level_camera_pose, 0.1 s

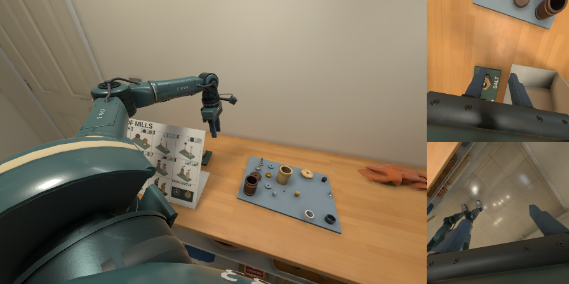R 636 189 -239, 0 100 0, 68 0 -73, 110. L 12 368 562, 15 99 -6, -33 0 -94, 42. Base. Head 47 37. Camera 1442, 0 60 80, 100 0 0
R659547190500600500568500427110 L503592390515599494467500406042 B500500500 E500500

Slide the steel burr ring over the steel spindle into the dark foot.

L514596382516599494465500407042
